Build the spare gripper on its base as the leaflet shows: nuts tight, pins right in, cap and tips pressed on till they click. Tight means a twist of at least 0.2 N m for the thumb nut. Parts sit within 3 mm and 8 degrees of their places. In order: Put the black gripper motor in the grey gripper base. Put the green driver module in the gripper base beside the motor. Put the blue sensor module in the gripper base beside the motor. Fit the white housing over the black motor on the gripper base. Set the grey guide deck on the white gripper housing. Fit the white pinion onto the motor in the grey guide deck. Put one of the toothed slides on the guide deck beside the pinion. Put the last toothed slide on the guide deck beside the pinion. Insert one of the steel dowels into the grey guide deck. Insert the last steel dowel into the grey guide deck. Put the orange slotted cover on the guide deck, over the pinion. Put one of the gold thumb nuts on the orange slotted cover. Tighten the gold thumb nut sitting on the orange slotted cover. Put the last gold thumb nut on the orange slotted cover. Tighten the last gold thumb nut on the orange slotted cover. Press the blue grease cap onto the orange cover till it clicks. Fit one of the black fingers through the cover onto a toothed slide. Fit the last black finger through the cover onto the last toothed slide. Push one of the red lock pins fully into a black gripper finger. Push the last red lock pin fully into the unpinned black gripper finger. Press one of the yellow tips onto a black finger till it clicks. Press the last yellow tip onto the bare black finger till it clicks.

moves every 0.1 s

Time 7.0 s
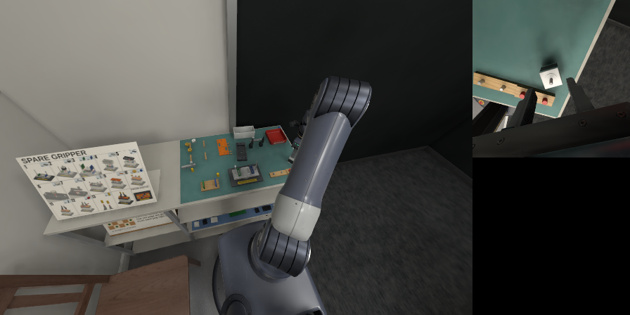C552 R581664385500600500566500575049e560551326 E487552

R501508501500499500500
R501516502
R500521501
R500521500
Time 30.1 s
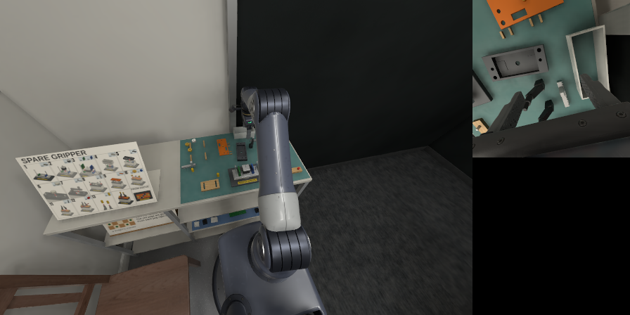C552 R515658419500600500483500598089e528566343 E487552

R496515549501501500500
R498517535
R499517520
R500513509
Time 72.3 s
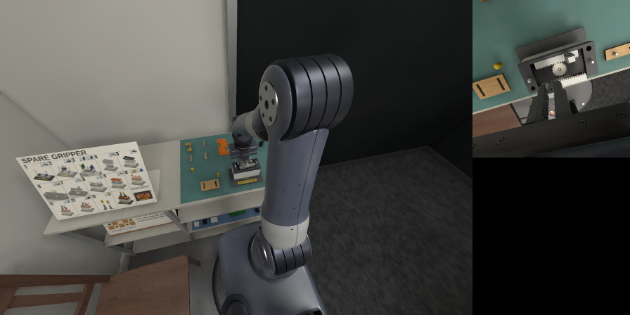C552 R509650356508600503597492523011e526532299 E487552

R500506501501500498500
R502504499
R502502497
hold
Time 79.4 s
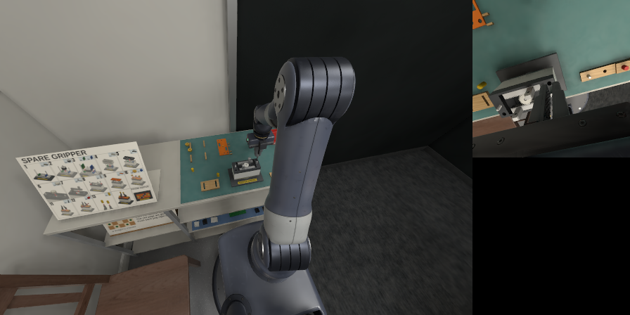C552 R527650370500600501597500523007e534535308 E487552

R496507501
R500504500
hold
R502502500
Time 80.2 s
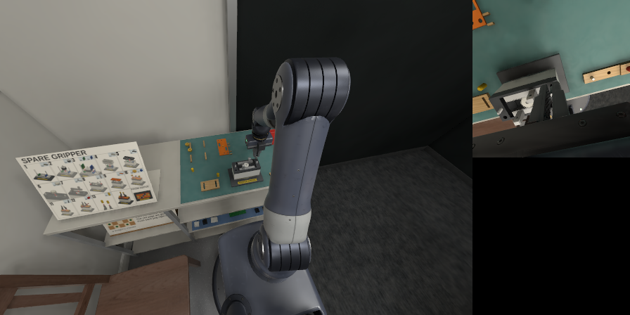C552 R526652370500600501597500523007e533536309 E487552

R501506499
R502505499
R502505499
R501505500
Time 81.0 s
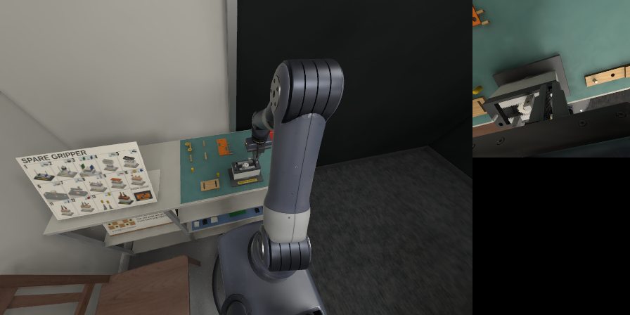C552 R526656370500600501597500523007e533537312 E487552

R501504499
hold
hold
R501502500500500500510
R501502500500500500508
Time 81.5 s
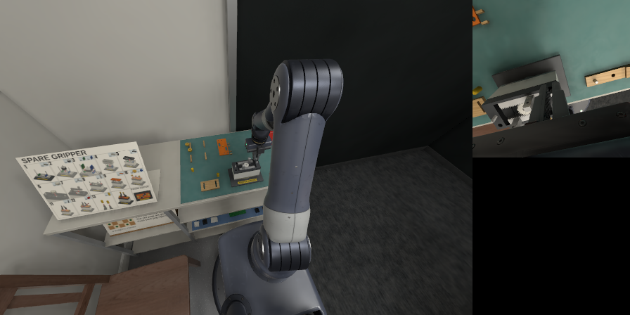C552 R526657370500600501597500523010e533537313 E487552

hold
hold
R502496499
R502487499
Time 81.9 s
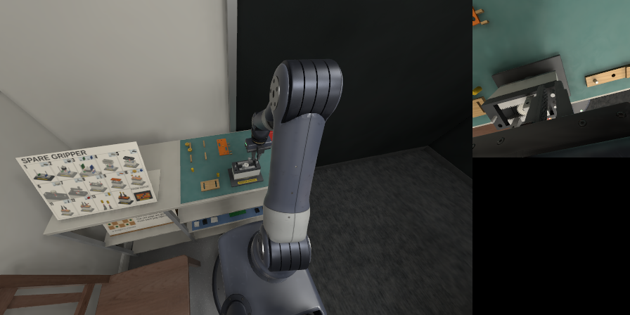C552 R526656370500600501597500523015e533537312 E487552

R507484498500500501507
R516487496
R528497492500500500500
R540509489
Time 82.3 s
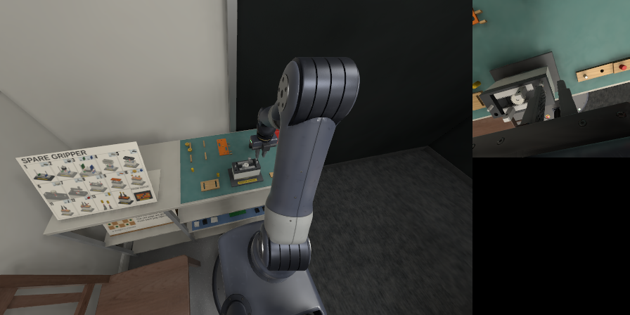C552 R532651368500600501597500523022e536535308 E487552

R545519488
R544525488
R534529491499500499500
R520533495
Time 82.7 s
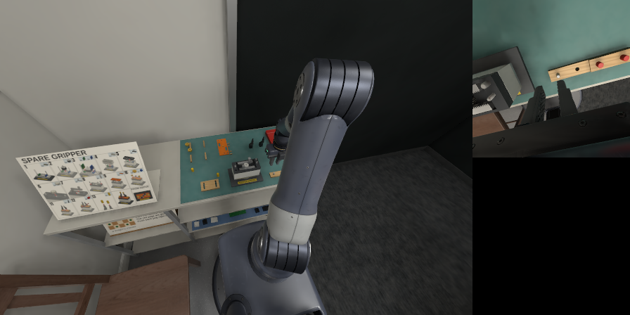C552 R550661364500600501597500523022e544537312 E487552

R508531498
R503523499
R502514499
R501507499
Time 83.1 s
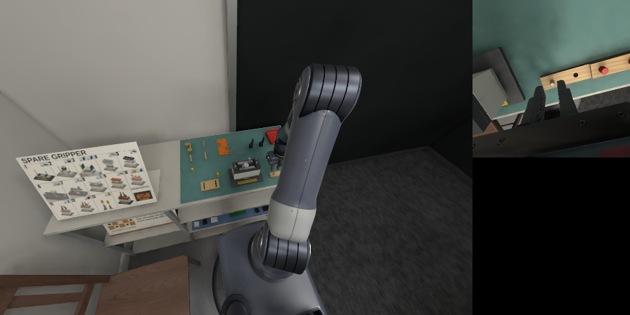C552 R552671363500600500597500523022e546542319 E487552

R501504500
hold
hold
hold
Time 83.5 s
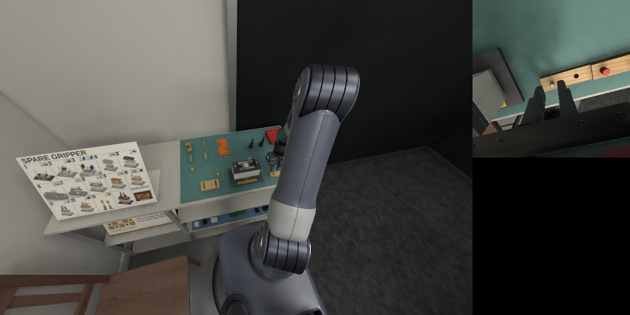C552 R552672363500600500597500523022e546542320 E487552

R501506500
R501512499
R501515500
R502514500
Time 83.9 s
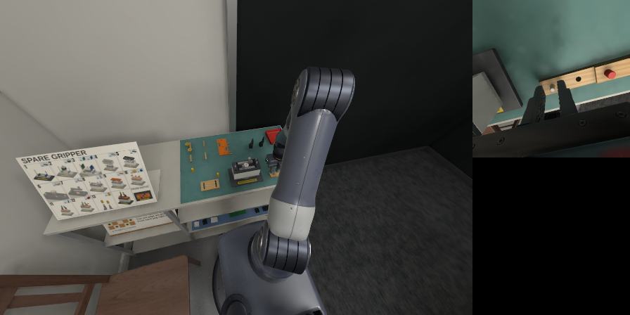C552 R552676363500600500597500523022e546544323 E487552

R502510500
R501507499
hold
hold
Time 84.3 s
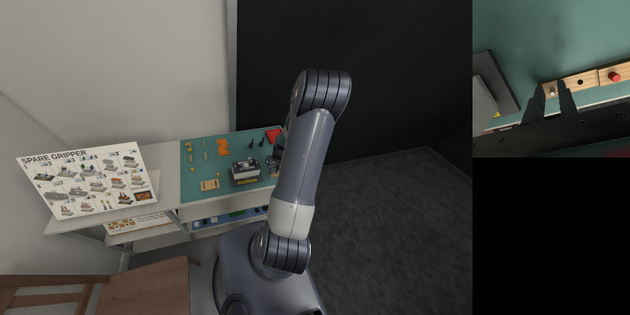C552 R552678363500600500597500523022e547546325 E487552

R501501500500500500478
hold
hold
hold
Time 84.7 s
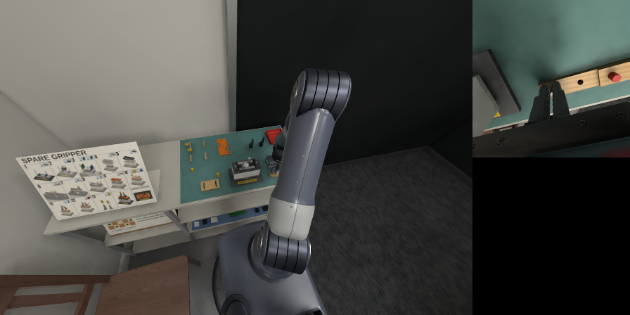C552 R552678363501600500597499523007e547546325 E487552

hold
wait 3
R501489500
R500477500
R495467498
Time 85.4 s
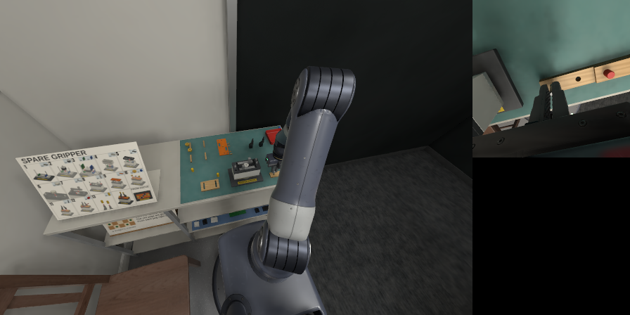C552 R551673363501600501597499523007e546543321 E487552

R488461497
R477459496
R467461494
R458465492
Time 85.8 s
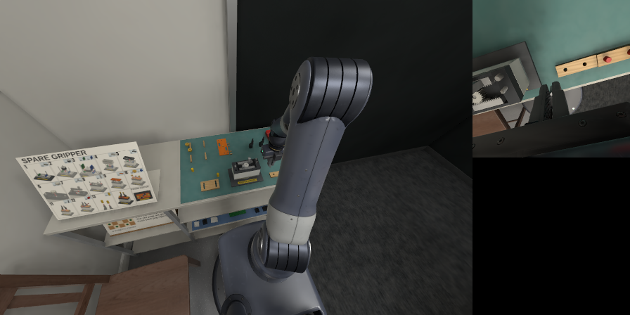C552 R542656362501600501597499523007e539534307 E487552

R451469491
R446474490
R446478490
R450486491
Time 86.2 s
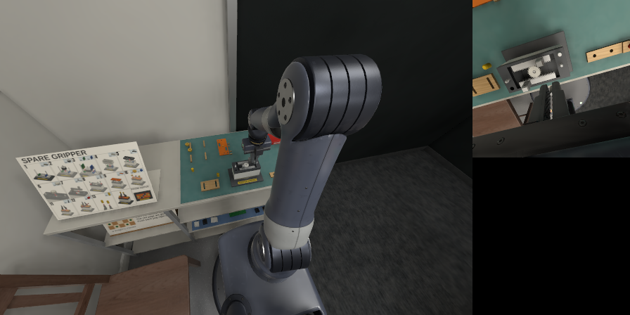C552 R519643357501600501597499523007e532530295 E487552

R456495492
R466508494
R474519495
R485522498
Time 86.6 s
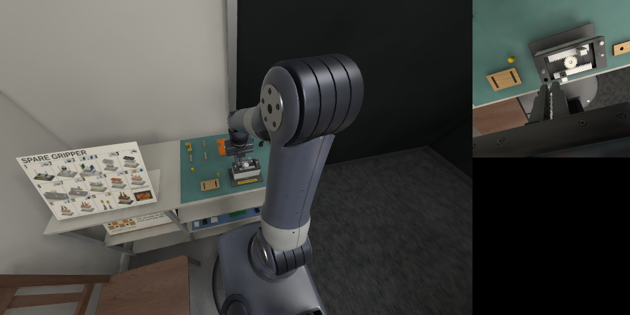C552 R503645354501600500597499523007e526530296 E487552

R495519499
R500513499
R501507500
hold
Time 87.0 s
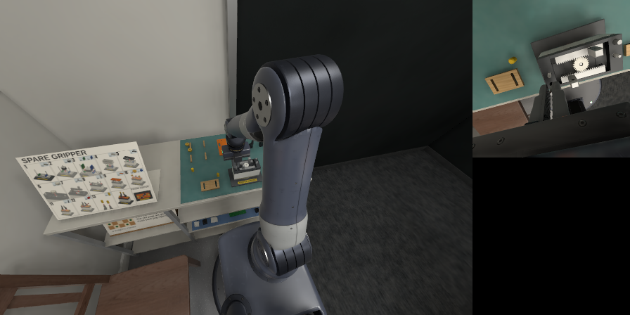C552 R501651354500600500597500523007e524532299 E487552

hold
hold
R501504499
R501506499501500501500
R501506500
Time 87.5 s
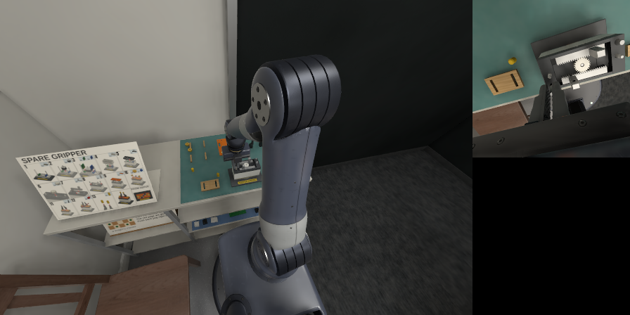C552 R501652354500600501597500523007e524532300 E487552

R502505500
R502505500
R501505500
R501506500
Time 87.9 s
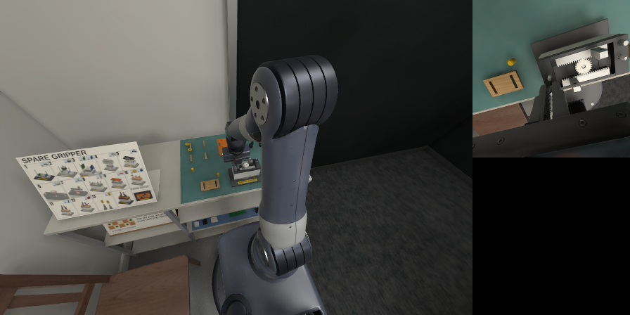C552 R501654354500600501597500523007e524533301 E487552

R502507500
R502507500
R501506499
R501504499
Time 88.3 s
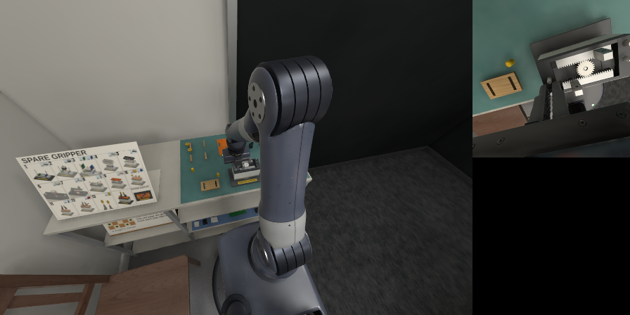C552 R501656354500600501597500523007e523533303 E487552

hold
hold
R501502500500500500510
R501502500500500500508
hold
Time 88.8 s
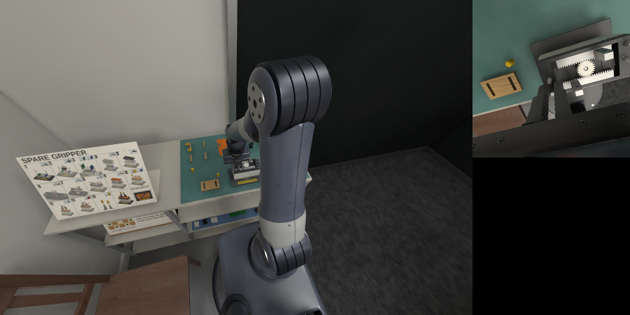C552 R501657354500600501597500523015e523534303 E487552

hold
R502495500
R502484500
R501477500
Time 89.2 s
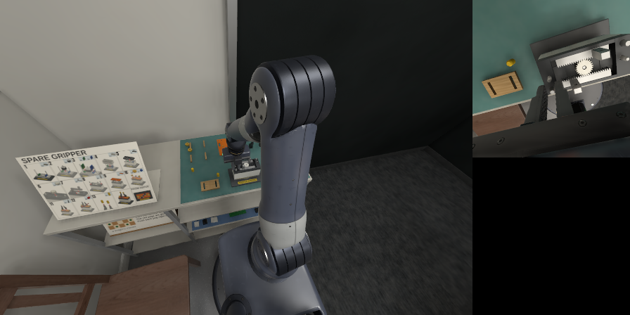C552 R501653354500600501597500523015e524532301 E487552

R501475500
R499482507499500500540
R495496519499500500540
R490511532500500500540
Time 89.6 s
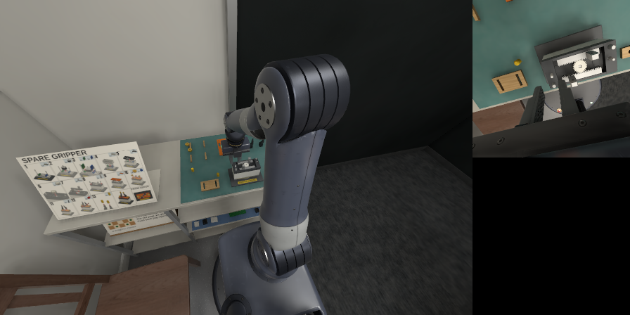C552 R500646358500600501597500523029e525532299 E487552

R485521544500500500540
R483526551500500500534
R482528554
R482528554
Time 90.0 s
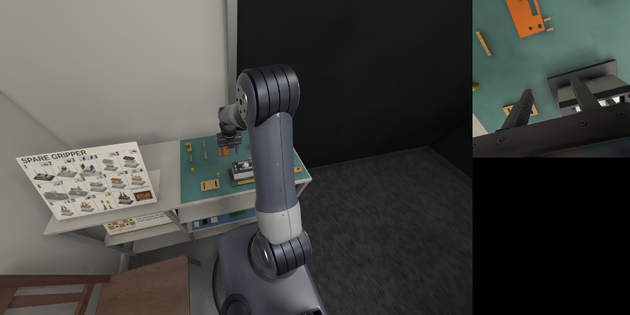C552 R492656378500600500597500523065e518543319 E487552

R482528554
R483528549
R485529543
R490526531
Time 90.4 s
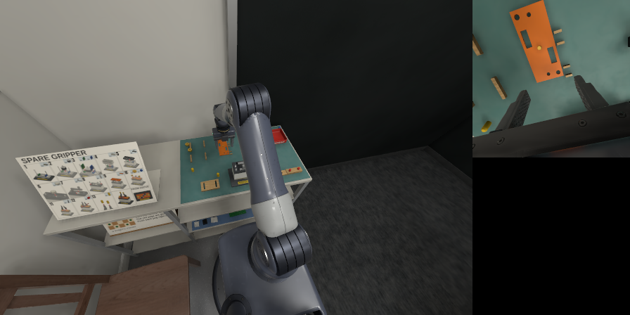C552 R484668399500600500597500523072e511561336 E487552

R495522517
R498514507
R500508502
hold
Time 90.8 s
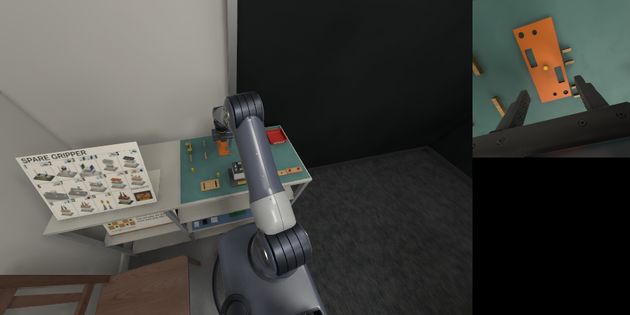C552 R482675404500600501597500523072e510567340 E487552

hold
hold
R501506499
R501512499
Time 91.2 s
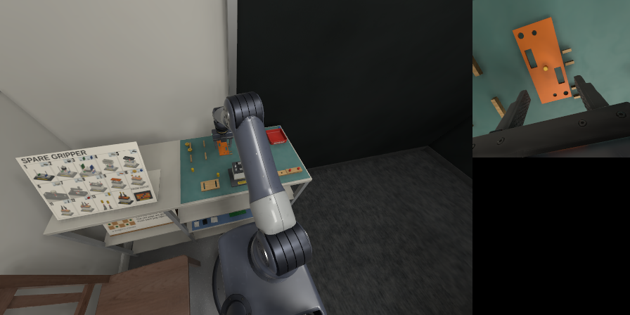C552 R482676404500600501597500523072e509568341 E487552

R501515499
R500513500
R501509500
R501506499
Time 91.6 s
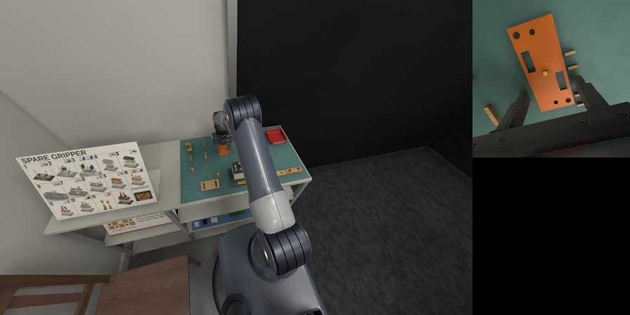C552 R482681404500600501597500523072e509571342 E487552

hold
hold
R501500500500500500460
R501500500500500500460
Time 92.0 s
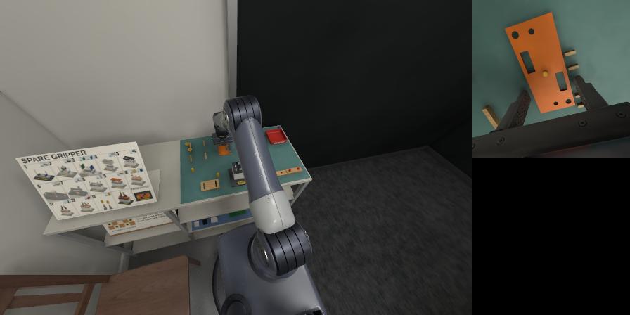C552 R482682404500600501597500523067e509571342 E487552

R501501500500500500460
R501501499500500500460
R501500499500500500490
R501500499500500500490
R501501499500500500490
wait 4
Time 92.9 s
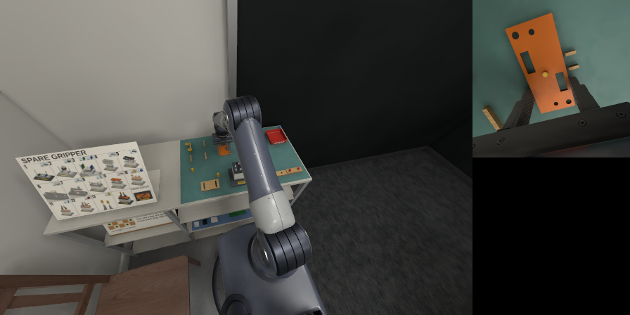C552 R482682404500600501597500523057e509571342 E487552

R502490499500499500500
R503478496500496500500
R506465490500488501500
R510456483500479500500
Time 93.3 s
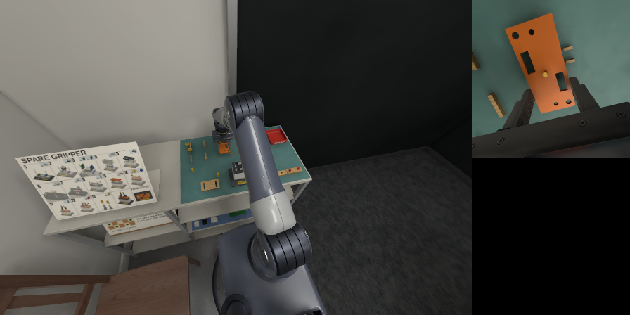C552 R483673402500600501595500531057e510565339 E487552

R514451477500470500500
R518454473500465500500
R522462472500464500500
R525468470500464500500
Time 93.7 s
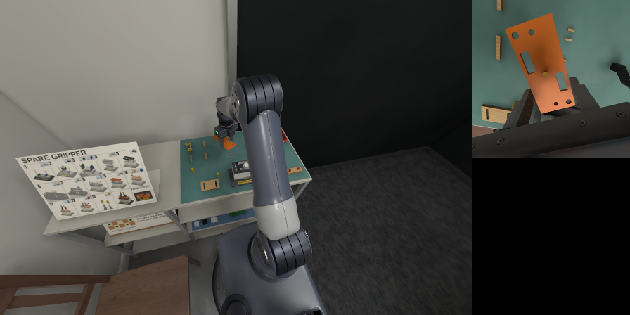C552 R490653392499600502569499573057e517548325 E487552

R528478469499465499500
R531485468500465499500
R537492465500463500500
R542497461500462500500
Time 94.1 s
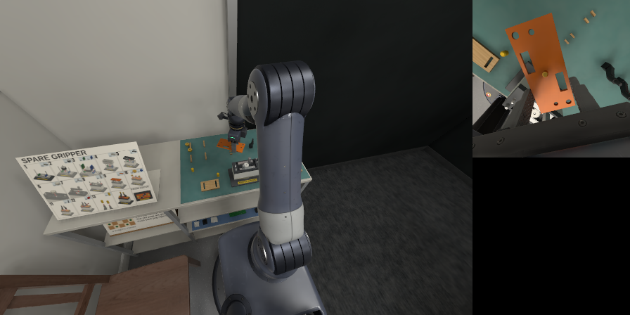C552 R501646380499600502528499596057e525538312 E487552

R541501462500467500500
R536502465500473499500
R527504475500482499500
R517506485500490500500
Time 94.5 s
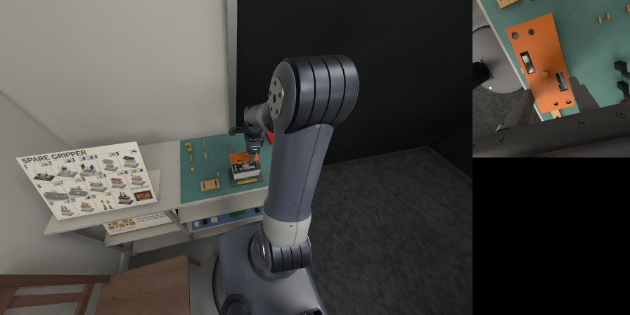C552 R518647364499600502481498598057e531532302 E487552

R509505493499495500500
R504503497
R502502500
hold
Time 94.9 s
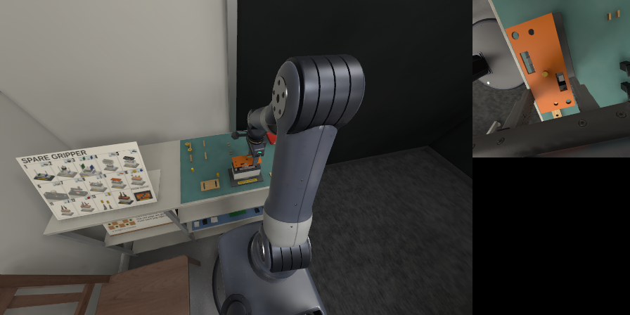C552 R521648362499600501477499597057e532532301 E487552

R501501500
hold
hold
R501504500
R501506500
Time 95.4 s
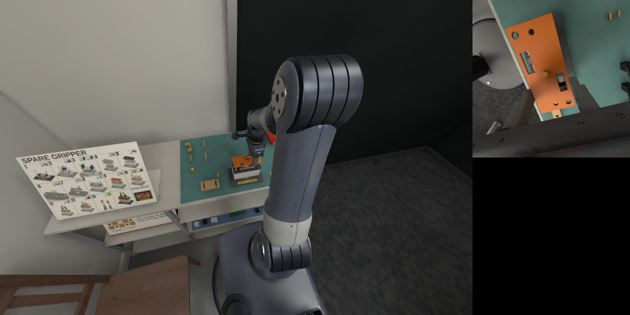C552 R521649362499600501477499597057e532532302 E487552

R501506500
R501505500501500500500
R501505500
R502505499
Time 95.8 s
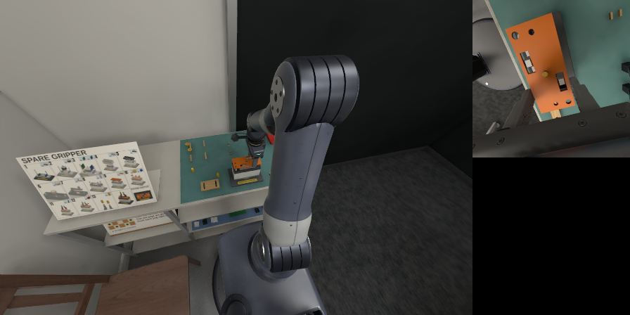C552 R520651362500600502477498597057e531533303 E487552

R502504500
hold
R501501500
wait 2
R501504500
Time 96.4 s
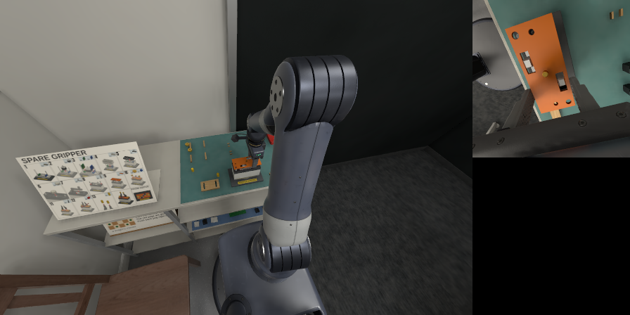C552 R521652362500600502477498597057e531533304 E487552

R501507500
R501507499
R502505500
R502504500
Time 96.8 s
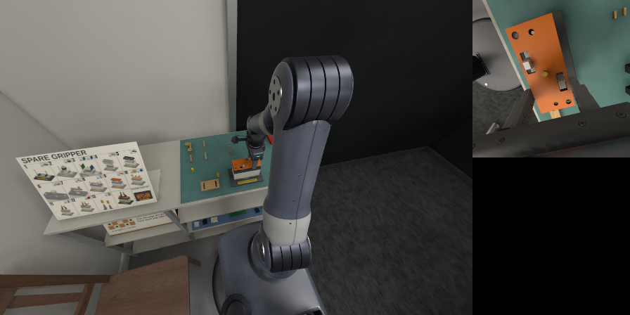C552 R521654362500600502477498597057e531534305 E487552

R501505500
R501506500
R501506500
R502506499
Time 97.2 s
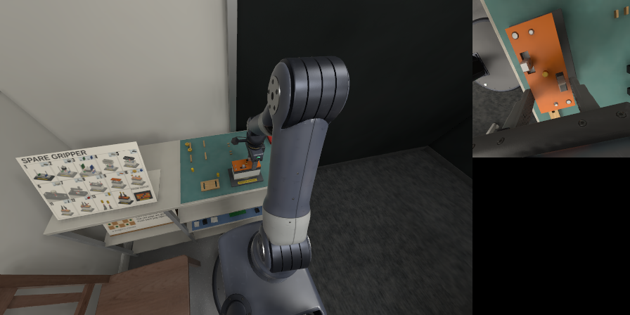C552 R521656362500600501477498597057e531534307 E487552

R501505499
R501503500
hold
hold
